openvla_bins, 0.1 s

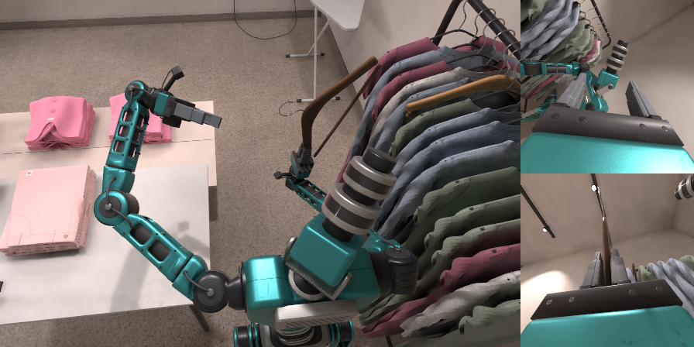R 160 -91 1172, 11 -59 -80, 20 80 -56, 18. L -126 -130 811, 89 35 -30, -33 3 -94, 72. Camera 1253, 2 -57 -82

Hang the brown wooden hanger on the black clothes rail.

129 127 131 128 130 131 0 128 128 128 128 128 128 197
